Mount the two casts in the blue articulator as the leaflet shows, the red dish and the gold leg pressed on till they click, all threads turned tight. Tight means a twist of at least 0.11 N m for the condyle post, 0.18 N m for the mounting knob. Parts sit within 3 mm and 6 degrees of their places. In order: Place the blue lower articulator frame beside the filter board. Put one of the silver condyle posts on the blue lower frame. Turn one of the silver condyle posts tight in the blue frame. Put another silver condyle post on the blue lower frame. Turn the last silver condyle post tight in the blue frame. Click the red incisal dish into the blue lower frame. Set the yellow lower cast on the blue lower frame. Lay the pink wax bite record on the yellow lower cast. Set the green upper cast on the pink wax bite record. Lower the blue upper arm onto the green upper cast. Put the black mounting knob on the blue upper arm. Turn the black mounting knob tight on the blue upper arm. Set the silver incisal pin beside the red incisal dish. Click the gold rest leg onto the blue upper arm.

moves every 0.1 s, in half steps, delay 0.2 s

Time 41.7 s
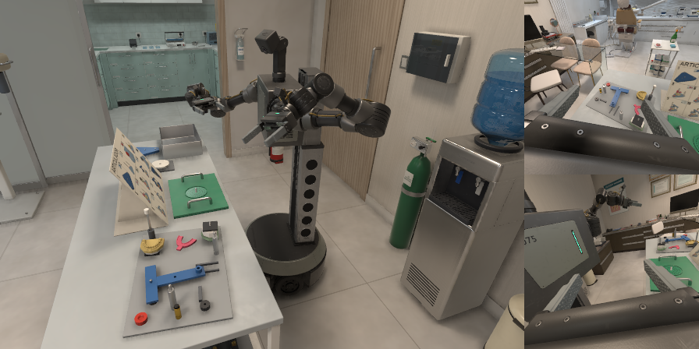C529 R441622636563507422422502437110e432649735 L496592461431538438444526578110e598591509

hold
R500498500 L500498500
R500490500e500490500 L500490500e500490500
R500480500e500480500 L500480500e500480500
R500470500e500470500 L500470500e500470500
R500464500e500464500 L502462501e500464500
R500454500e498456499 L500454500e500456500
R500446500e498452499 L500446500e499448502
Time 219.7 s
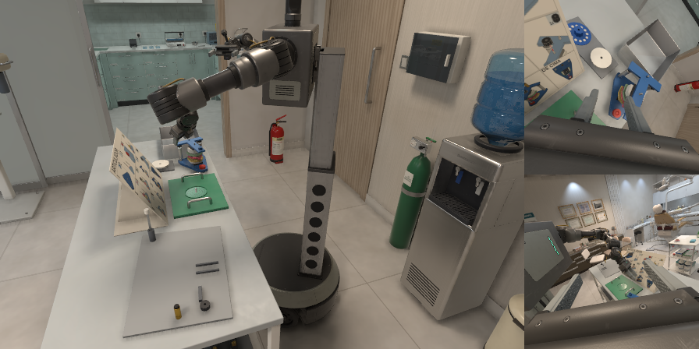C529 R450559662480508402402502520110e525579735 L408639575464577553557473578046e432568479

L485490386503472476500
L489494386503472476500
L491494384501470478500e552466435
L495496385501470478500e551468445
L497496385501468478500e555470446
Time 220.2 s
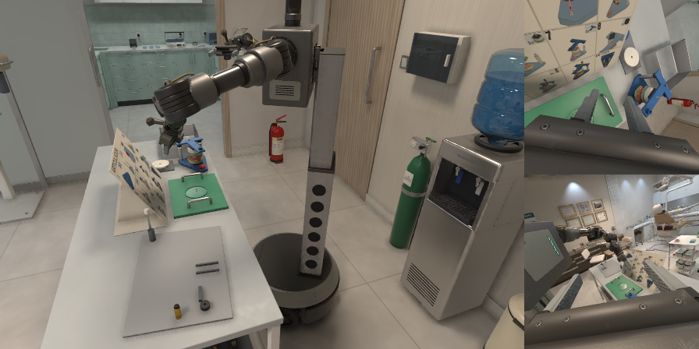C529 R450559662480508402402502520110e525579735 L404636546469583547530462588046e444560458

L501498383501468478500e556474450
L503498384501468478500e556474454
L507502384501468478500
L509502384500466480500
L515504387500466480500
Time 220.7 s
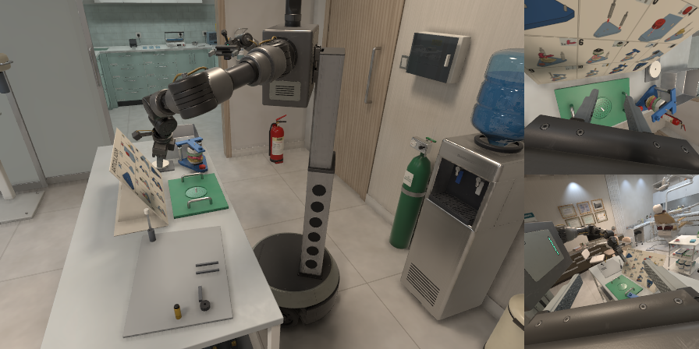C529 R450559662480508402402502520110e525580735 L404635516473588539496458591046e458553445

L519506383498466480500
L521506386498466482500
L523508386498466482500
L527508388498466482500
L529510389498466482500
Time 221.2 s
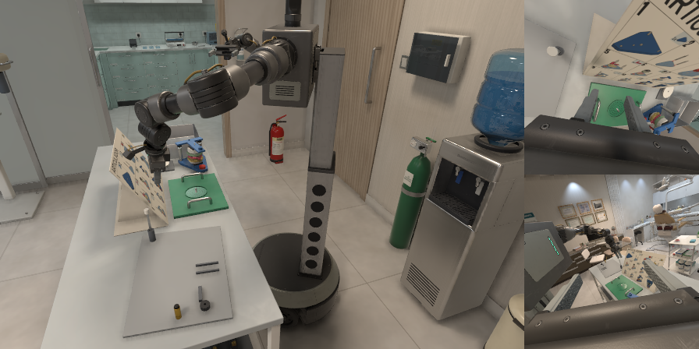C529 R450559662480508402402502520110e525580735 L409637486478592532462462584046e472549436

L533512389498464484500
L539514390496464483500
L543514392496466485500
L544516394496466485500
L548518395496464485500
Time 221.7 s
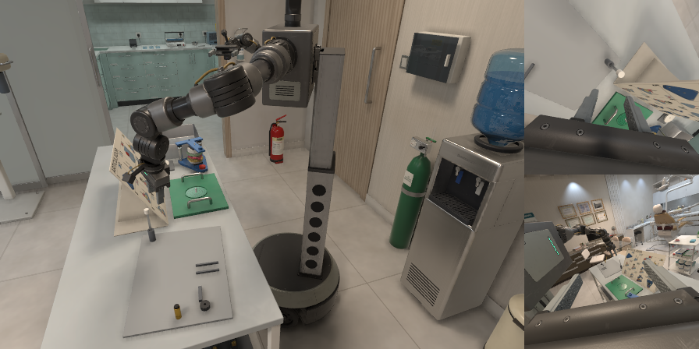C529 R450559662480508402402502520110e525580735 L417640458484596524433472568046e483547432

L550518397495464487500
L554522398493464487500
L556524400493466487500
L559526404493466489500
L563528407493466489500
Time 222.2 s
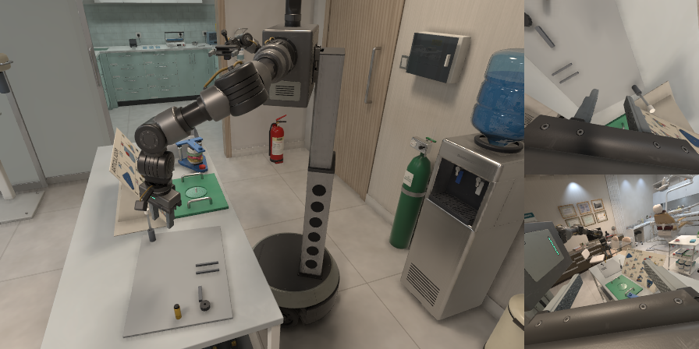C529 R450559662480508402402502520110e525580735 L430645431489598516412483544046e490545430

L565532409493466491500
L567536411493466491500
L570542415493466491500
L571546422493466491500
L569554429493466493500
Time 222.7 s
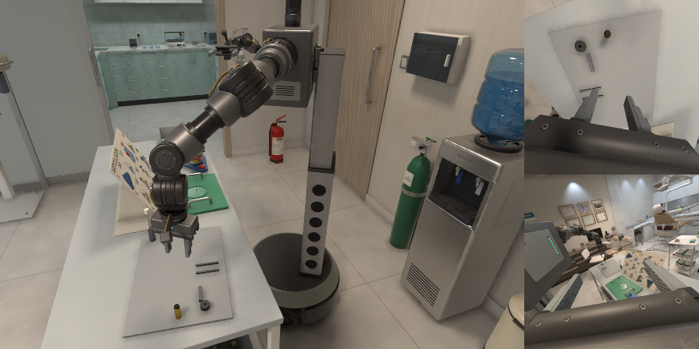C529 R450559662480508402402502520110e525580735 L446653408494599508402493517046e492545429

L564560437493468493500
L550562453493474495500
L531560471493478495500
L518554486494484497500
L507542495496490500500
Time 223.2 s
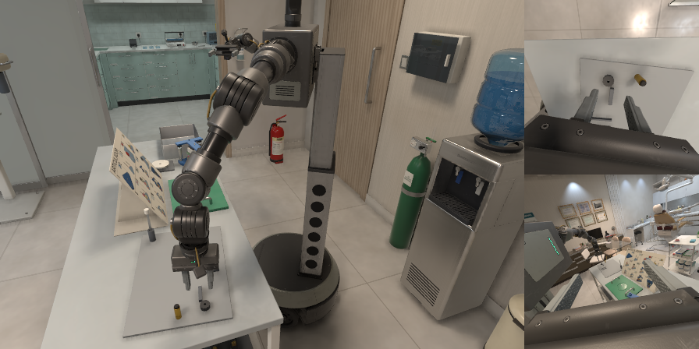C529 R450559662480508402402502520110e525580735 L461667392499600502401499490046e488551431

L504524498498496500500
hold
L500500500
hold
hold
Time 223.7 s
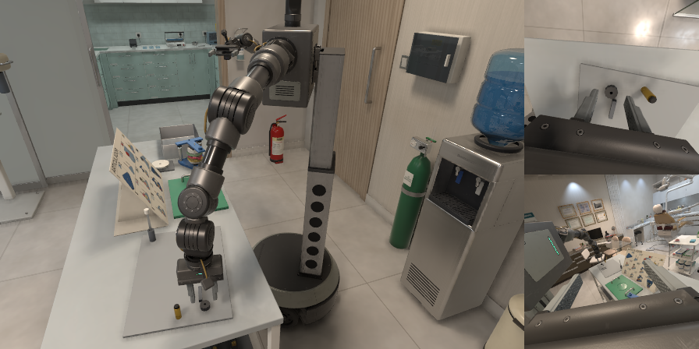C529 R450559662480508402402502520110e525580735 L463675391500600500401500484046e484558433

L497512506
L497524508
L499536508
L500540502
L500536502
L500528500
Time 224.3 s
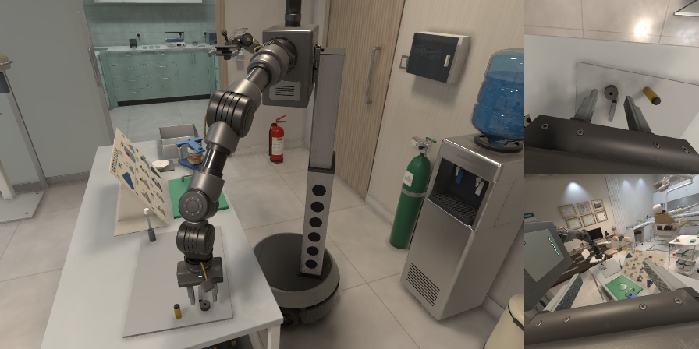C529 R450559662480508402402502520110e525580735 L463679392500600500401500484046e482562434

L500514500
hold
hold
hold
hold
L502500500
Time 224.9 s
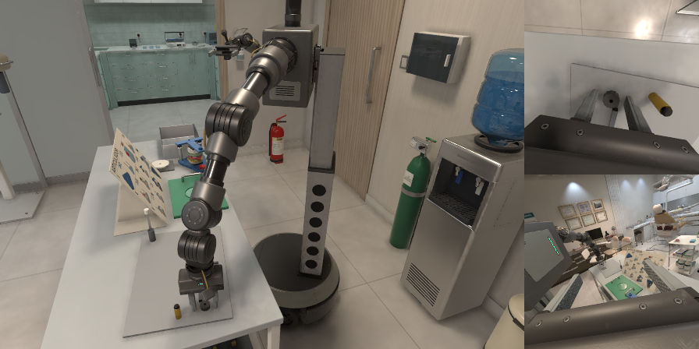C529 R450559662480508402402502520110e525580735 L463685392500600500401500484046e481569436

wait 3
L500500502500500500460
L500500500500500500460
L500500500500500500460
L500500500500500500461
hold
